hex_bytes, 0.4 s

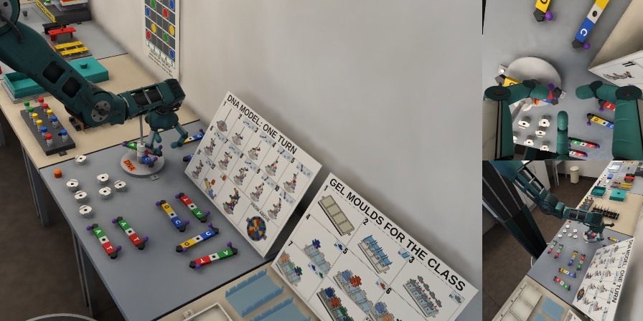R -166 928 1238, 3 100 -1, 54 -2 -84, 46, tips 0 -31 136, 27 15 136, -27 16 137. Base. Camera 1016, 5 61 79, 100 -8 0

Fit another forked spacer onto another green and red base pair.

6A89967ED8068037CFB0D800800800800800800800800800800800800
